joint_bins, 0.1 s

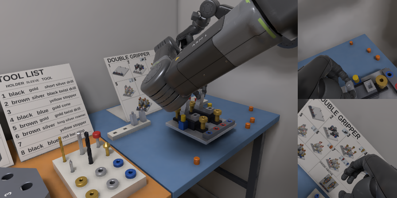R joints 66 3 -42 57 36 -73 8, 654 -16 252, 0 0 -100, 90 43 0, 20, tips 15 29 124, 24 64 126, 6 65 125, -10 41 66, -21 39 59. L joints 47 22 -46 77 82 -82 -35, 452 53 134, -31 -7 -95, -22 97 0, 6, tips 15 -32 124, 15 -61 125, 7 -45 63, -10 -43 56, -22 -41 51. Torso joints 396. Base. Camera -157 584 425, 84 -42 -36, -46 -89 -4

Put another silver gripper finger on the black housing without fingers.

128 128 128 128 128 128 128 55 128 128 128 128 128 128 128 128 128 128 128 128 128 128 128 128 128 128 128 128 128 128 19 127 133 129 127 123 129 128 128 128 128 128 128 128 128 128 128 128 128 128
